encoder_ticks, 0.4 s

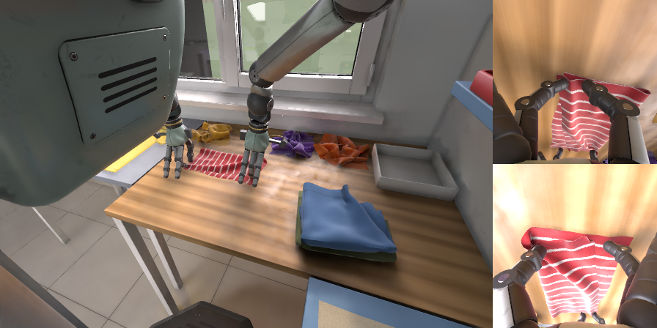R joints 84 16 -124 84 -49 -1 -25, 516 -76 21, 1 9 -100, -100 -6 -1, 77, tips 0 -48 145, 23 101 131, 0 46 147, -23 100 132. L joints 84 34 -125 97 -47 -7 -27, 480 177 20, 1 -10 -99, 100 5 0, 17, tips 0 18 145, 23 -102 129, 0 -16 146, -23 -103 129. Torso joints 798. Base. Camera -86 -279 482, 76 30 -58, 33 -94 -5
3001,2235,639,3007,1492,2032,1769,77,0,-48,145,23,101,131,0,46,147,-23,100,132,3004,2431,628,3146,1515,1971,1746,17,0,18,145,23,-102,129,0,-16,146,-23,-103,129,798,0,0,2048

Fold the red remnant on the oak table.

3004,2236,641,3013,1489,2031,1771,77,0,-48,145,23,103,130,0,46,147,-23,103,128,3004,2431,628,3146,1515,1971,1746,17,0,19,146,23,-102,129,0,-16,147,-23,-103,129,798,0,0,2048
